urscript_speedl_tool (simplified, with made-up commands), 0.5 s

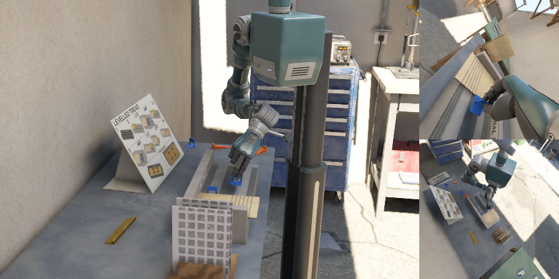R 100 669 1629, -43 90 -1, -25 -13 -96, 0, tips 15 39 124, 24 51 126, 6 53 125, -10 42 56, -22 42 51. Base. Camera 809, 0 32 95, 100 -1 0

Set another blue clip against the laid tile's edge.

speedl(in_tool([0.038, -0.007, 0.026, -0.01, -0.01, -0.03]), a=5)
rq_move(254)
set_thumb([0.000, 0.000, 0.000])
set_index([0.000, 0.000, 0.000])
set_middle([0.000, 0.000, 0.000])
set_ring([0.000, 0.000, 0.000])
set_little([0.000, 0.000, 0.000])
set_base([0.000, 0.000, 0.000])
